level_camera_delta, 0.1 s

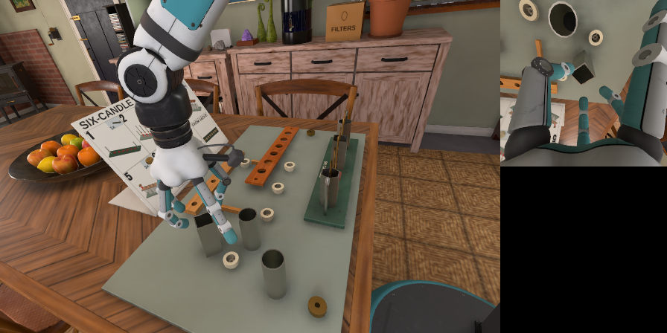R -141 319 348, 0 100 0, -93 0 -36, 58, tips 0 -37 147, 111 -36 130, 22 30 147, -22 30 147, -112 -36 130. Base. Camera 455, -7 56 83, 99 12 0

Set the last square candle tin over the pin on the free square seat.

R500511499t500500500i502499498m500500500r500500500l500500501 B500500500
